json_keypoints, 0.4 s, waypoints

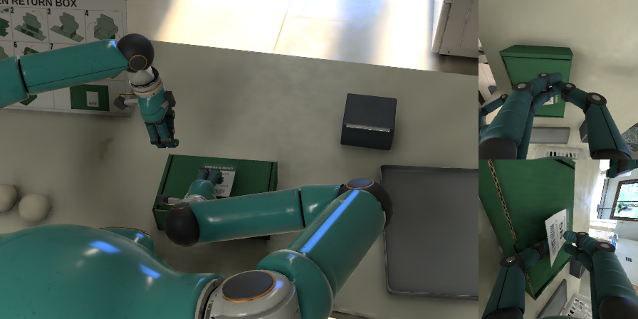R 464 -31 112, 80 8 -59, 58 7 81, 16, tips 0 -17 145, 12 16 147, -12 16 146. L 539 84 157, 1 -14 -99, 99 10 0, 0, tips 0 -1 139, 12 -2 144, -12 -2 145. Base. Camera -245 -333 1061, 63 21 -75, 25 -97 -6
{"right": {"points": [367.4, -40.6, 182.5, 453.3, -31.9, 97.2, 474.5, -29.3, 126.4], "thumb": [0.0, -17.3, 144.9], "index": [11.5, 16.2, 146.6], "middle": [-11.5, 15.9, 146.3]}, "left": {"points": [537.7, 100.2, 276.2, 548.9, 84.6, 157.4, 529.0, 82.5, 157.5], "thumb": [0.0, -0.9, 139.4], "index": [11.5, -1.9, 144.4], "middle": [-11.5, -1.7, 144.6]}, "base": [0.0, 0.0, 0.000]}

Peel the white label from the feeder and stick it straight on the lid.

{"right": {"points": [367.5, -40.7, 182.6, 453.1, -32.0, 96.9, 474.9, -29.4, 126.9], "thumb": [0.0, -18.3, 145.9], "index": [11.5, 16.5, 146.8], "middle": [-11.5, 16.2, 146.5]}, "left": {"points": [549.2, 66.7, 268.6, 550.4, 54.1, 148.8, 530.6, 52.2, 150.5], "thumb": [0.0, 0.5, 140.4], "index": [11.5, -2.4, 145.2], "middle": [-11.5, -2.2, 145.3]}}
